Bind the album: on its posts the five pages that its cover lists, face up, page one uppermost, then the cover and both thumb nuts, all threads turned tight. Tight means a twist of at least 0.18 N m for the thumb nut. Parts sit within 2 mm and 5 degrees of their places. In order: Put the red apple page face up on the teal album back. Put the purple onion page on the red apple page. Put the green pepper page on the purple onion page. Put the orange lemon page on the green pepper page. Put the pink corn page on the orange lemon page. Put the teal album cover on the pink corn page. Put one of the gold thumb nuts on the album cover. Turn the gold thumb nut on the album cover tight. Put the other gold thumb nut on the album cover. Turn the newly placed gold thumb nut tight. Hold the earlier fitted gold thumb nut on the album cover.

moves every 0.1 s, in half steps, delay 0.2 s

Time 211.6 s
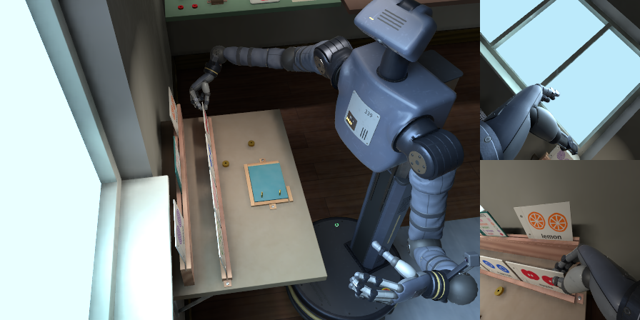C549 R457800583517569430401511487001t515537625i524553626m506554625r490540566l478539559e551754599 L565717365420487558554526580096t515512623i521394624m504394625r487393622l472396602e632786415

R504474498499500498500t501514495r500500497
R508452502502502495500i498492497m499493497r500500497l501500498e485472515
R519442501503502489500r500500497l501500498e495462523
R542456498504502478500r500500497l500500498
R560478493505502468500r500500497l500500498
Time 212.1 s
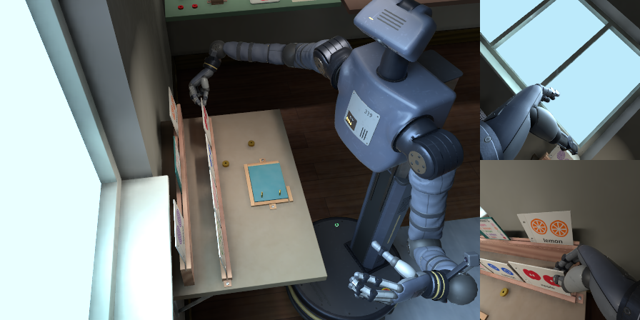C549 R458792584519569430402515488000t515540624i523554625m506554625r490540562l479539556e552751602 L565717365420487558554526580096t515512623i521394624m504394625r487393622l472396602e632786415

R558496473506502465500
R549504448506502465500t501514495r500501498l500501498
R543506436508502464500
R542506434508502464500
R544506435507502462500m500494497r499501499l500501499
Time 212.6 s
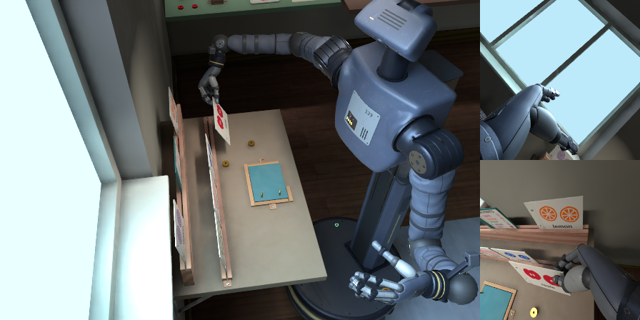C549 R472788576538565434411544492000t515540624i523554625m506553625r491540558l479540553e559744608 L565717365420487558554526580096t515512623i521394624m504394625r487393622l472396602e632786415

R544508435507504462500
R543510436506504465500
R545512437506502465500r500501499l500501499
R546514438508502464500
R545514441508504464500
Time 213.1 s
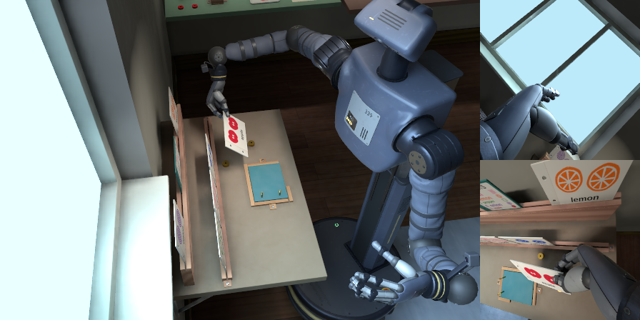C549 R483790558557553437431572499000t515540624i523554625m506553625r490541557l478541552e555738610 L565717365420487558554526580096t515512623i521394624m504394625r487393622l472396602e632786415

R545516444508504464500r500502499
R543520445508504464500
R542522443508504464500
R541526441506502465500
R542528439506502465500
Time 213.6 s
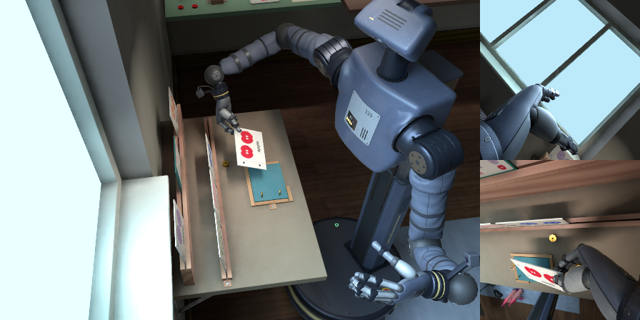C549 R494794541570536438460591508000t515540624i523554625m506553625r490543556l478542551e545734608 L565717365420487558554526580096t515512623i521394624m504394625r487393622l472396602e632786415

R543530440509504466500
R539528447508504468500
R536524453505502472500
R526518468503502480500
R516512482502502487500
